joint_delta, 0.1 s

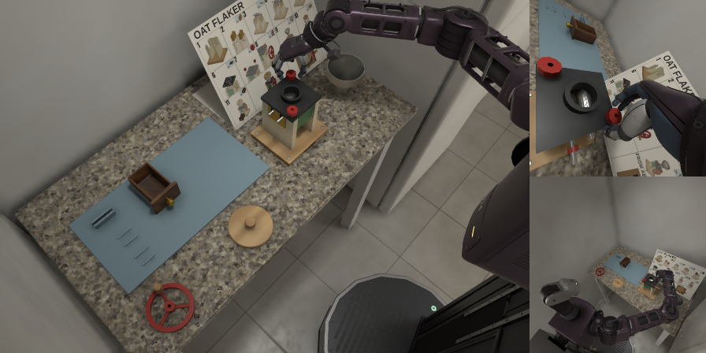R joints 69 50 -70 70 84 -52 -13, 614 -278 177, 0 -1 -100, 89 46 -1, 36, tips 13 15 105, 20 64 105, 5 64 105, -8 34 55, -18 33 50. Torso joints 793. Base. Camera 296 438 1001, 24 -44 -87, -87 -49 0

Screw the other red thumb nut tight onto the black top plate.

R513426552310666366090501t500500500i500500500m500500500r500500499l500500500 B500500500
